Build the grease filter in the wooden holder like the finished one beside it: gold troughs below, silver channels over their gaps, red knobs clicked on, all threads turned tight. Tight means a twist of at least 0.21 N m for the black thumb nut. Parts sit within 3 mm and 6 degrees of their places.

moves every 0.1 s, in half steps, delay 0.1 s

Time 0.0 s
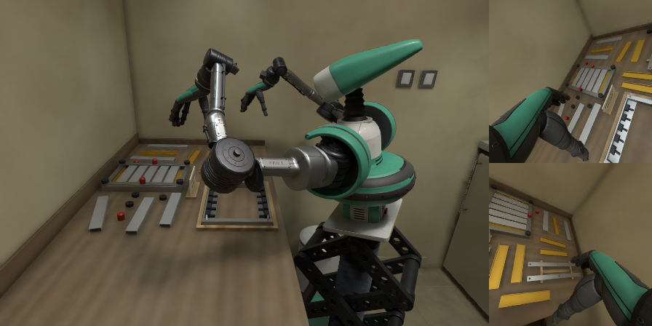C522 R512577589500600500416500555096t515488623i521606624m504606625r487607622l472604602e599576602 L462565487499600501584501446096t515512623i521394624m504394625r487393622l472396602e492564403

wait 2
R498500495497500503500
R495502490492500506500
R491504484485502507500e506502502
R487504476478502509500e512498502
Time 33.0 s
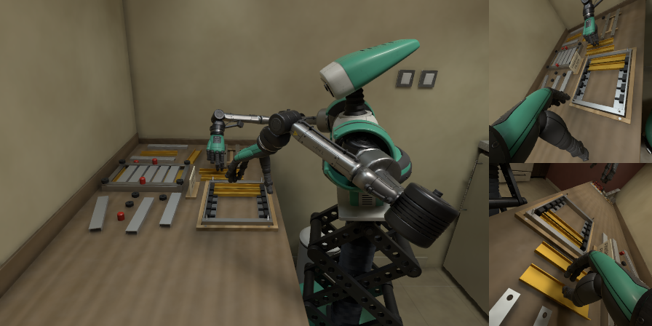C522 R476636565500600500502500400015t515532624i523561626m506562625r490541566l479539560e553593605 L507594446500600500573500432096t515512623i521394624m504394625r487393622l472396602e583576377

R500512500
R501506498
R501504498
R500502500
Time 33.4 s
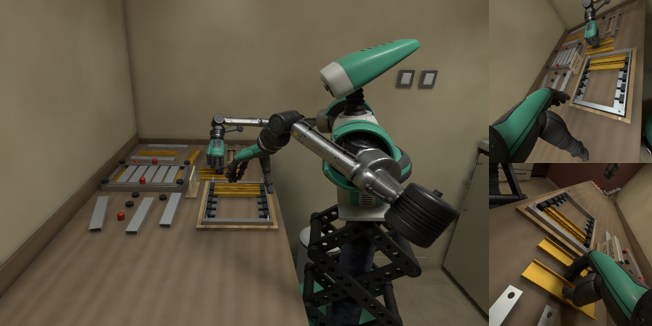C522 R476639565500600500502500400014t515532624i523561626m506561625r490541566l479539560e553594605 L507594446500600500573500432096t515512623i521394624m504394625r487393622l472396602e583576377

R502502501m500501501
hold
R500502500t501500501
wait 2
R500500500t501502500i500497500m500497500 L490490492500498500500
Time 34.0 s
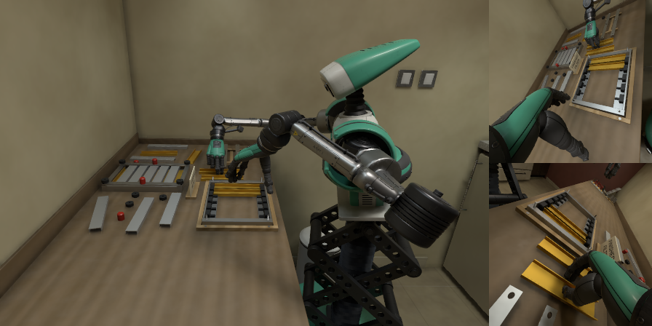C522 R476639565500600500502500400015t515532625i523561626m506562626r490541566l479539560e553594605 L507594446500600500573500432096t515512623i521394624m504394625r487393622l472396602e583576377

R500498500t500506500i500495500m500494500 L475480481500494500500
Ri500495500 L454472463500488500500
R500498500t500506500i500494500m500494500 L435470448500482500500
Rt500505500i500494500m500494500 L424480438500480500500
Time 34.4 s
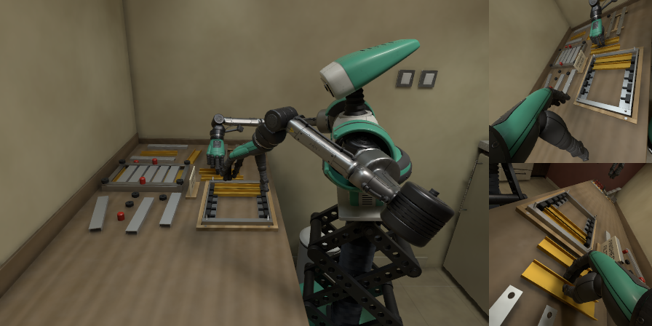C522 R476639565500600500502500400005t515537625i523557626m506557626r490541566l479539560e553594605 L501590440500600500577500437096t515512623i521394624m504394625r487393622l472396602e578575377

Rt500505500i500494500m500494500 L425494436500480500500
Rt500505499i500497499m500498499 L442504448498484499500
Rt501510496i499496498m500497497r500500498l500500498 L461506465497488501500
R502496501t502516494i498494497m500495496r500500497l501500497 L481504483
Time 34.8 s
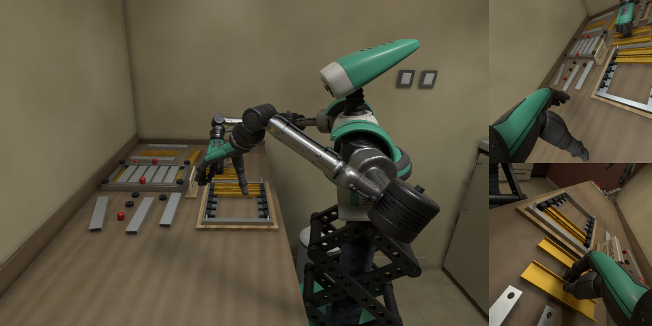C522 R476639565500600500502500400000t515539625i524553626m506553626r490541566l479539560e553594605 L487588429501600500585499447096t515512623i521394624m504394625r487393622l472396602e573573377

R502488501t502515494
R500472500i498492497m499492497r500500497l501501497
R501458498r500500497
R504446489l500500498e498476506 L500498500
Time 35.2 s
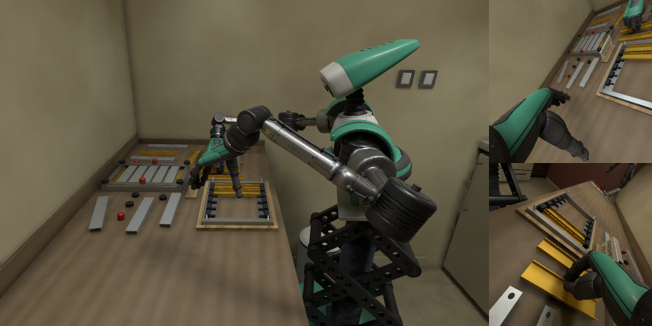C522 R476635565500600500502500400000t515541624i523553626m506553625r491541562l479540556e553592606 L485589427500600499586500448096t515512623i521394624m504394625r487393622l472396602e573573377

R508442475t502515495r499500497l500500498e500474506
R517446451
R525456426r500500497l500501498
R533470405
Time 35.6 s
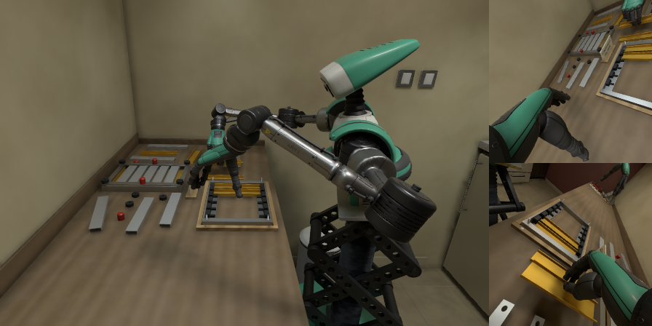C522 R479625558500600500502500400000t515541625i523553626m506553626r490540559l479540554e553588606 L485589427500600499586500448096t515512623i521394624m504394625r487393622l472396602e573573377

R536480394
R536488390r500501498l500501498e488500485
R537494388e483500481
R537500388e479502474
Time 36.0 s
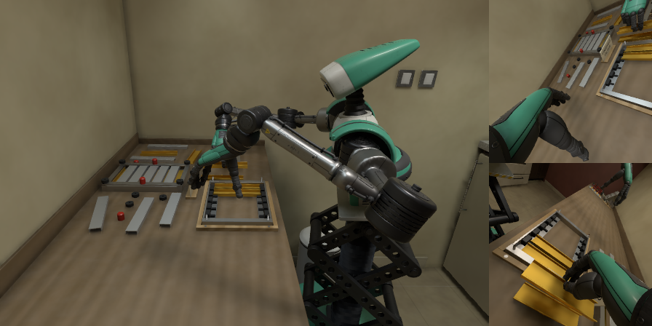C522 R486621536500600500502500400000t515541625i523553626m506553626r490541557l478541552e550588603 L485589427500600499586500448096t515512623i521394624m504394625r487393622l472396602e573573377

R538510388t501515494r499501499e477508469
R537516392e478510465
R535526400e479514463
R526528418e482514466
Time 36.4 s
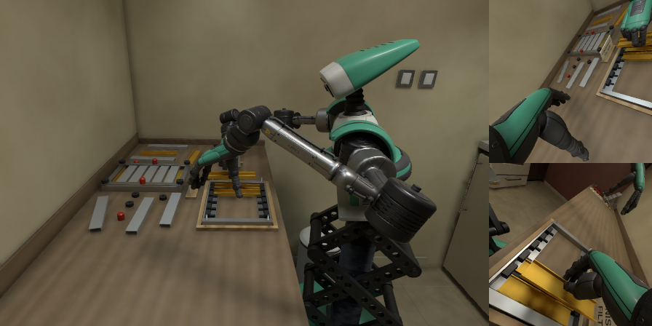C522 R493624514500600501502501400000t515541624i523553626m506553626r490542556l478542551e545590596 L485589427500600499586500448096t515512623i521394624m504394625r487393622l472396602e573573377

R520530441e488514475
R511524468e496512488
R505514487e499508496
R501508498e502504501
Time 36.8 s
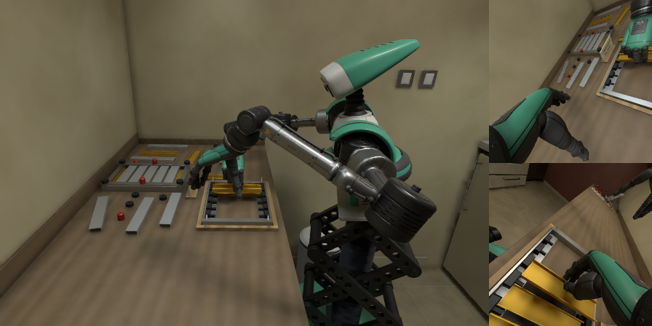C522 R496629503500600500502500400000t515541624i523553626m506553626r490542556l478542551e543592592 L485589427500600499586500448096t515512623i521394624m504394625r487393622l472396602e573573377

hold
hold
R500500500
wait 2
R502504501
